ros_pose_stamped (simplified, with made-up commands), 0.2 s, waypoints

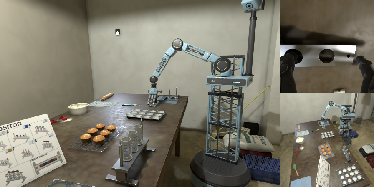R 254 -694 29, 6 2 -100, 95 32 7, 152, tips 0 -89 176, 30 125 157, 0 87 178, -30 124 157. Base. Camera 1960 487 566, -76 -62 -20, -62 78 -3
pose: {position: {x: 0.2542, y: -0.6943, z: 0.0286}, orientation: {x: 0.583, y: 0.812, z: 0.026, w: 0.021}}
gripper: {position: 0.1523}
thumb: {thumb_x: 0.0000, thumb_y: -0.0890, thumb_z: 0.1757}
index: {index_x: 0.0303, index_y: 0.1245, index_z: 0.1572}
middle: {middle_x: 0.0000, middle_y: 0.0873, middle_z: 0.1784}
ring: {ring_x: -0.0303, ring_y: 0.1244, ring_z: 0.1573}
base: {forward: 0.0000, left: 0.0000, turn_left: 0.000}

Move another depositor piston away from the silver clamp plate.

pose: {position: {x: 0.2543, y: -0.6946, z: 0.0358}, orientation: {x: 0.583, y: 0.812, z: 0.025, w: 0.021}}
thumb: {thumb_x: 0.0000, thumb_y: -0.0892, thumb_z: 0.1756}
index: {index_x: 0.0303, index_y: 0.1245, index_z: 0.1574}
middle: {middle_x: 0.0000, middle_y: 0.0870, middle_z: 0.1788}
ring: {ring_x: -0.0303, ring_y: 0.1237, ring_z: 0.1577}
base: {forward: 0.0001, left: 0.0000, turn_left: 0.000}
